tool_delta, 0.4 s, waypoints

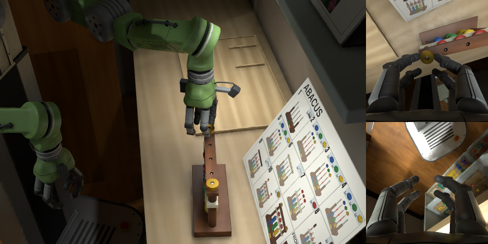R -338 940 799, 0 100 0, 69 0 72, 30, tips 18 -23 146, 18 23 147, -18 23 147, -18 -23 147. L 17 805 893, 1 100 0, -28 0 -96, 26, tips 19 21 147, 18 -21 147, -18 -19 146, -18 19 146. Base. Camera 982, -2 66 75, 100 4 0

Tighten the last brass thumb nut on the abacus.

R500500500500500500501t500499500i500501500m500501500r500499500 L502492500500500554481t500490497i500513496m500512496r500488496
